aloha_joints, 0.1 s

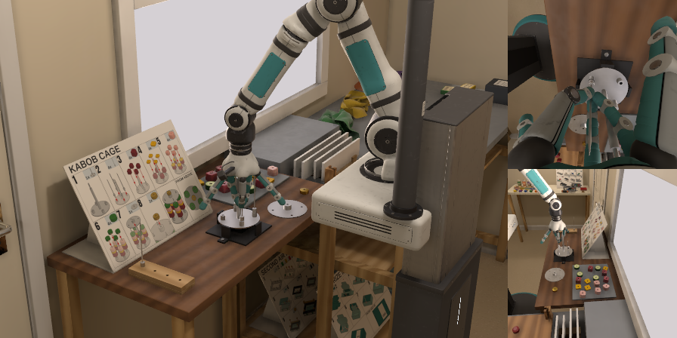R joints -16 18 130 0 32 66, 439 111 972, 0 0 -100, 65 -76 0, 2, tips 0 -8 147, 107 -34 135, 5 6 148, -7 9 148, -108 -35 133. Torso joints 754. Base. Camera -640 1687 1918, 50 -76 -41, -84 -55 0
[-0.281, 0.308, 2.271, 0.001, 0.560, 1.148, 0.01, 0.000, -0.008, 0.147, 0.107, -0.034, 0.135, 0.005, 0.006, 0.148, -0.007, 0.009, 0.148, -0.108, -0.035, 0.133, 0.754, 0.000, 0.000, 0.000]

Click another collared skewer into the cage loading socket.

[-0.325, 0.290, 2.293, -0.129, 0.535, 1.303, 0.04, 0.000, -0.011, 0.147, 0.105, -0.034, 0.137, 0.007, 0.009, 0.148, -0.009, 0.011, 0.148, -0.106, -0.035, 0.135, 0.754, 0.000, 0.000, 0.000]
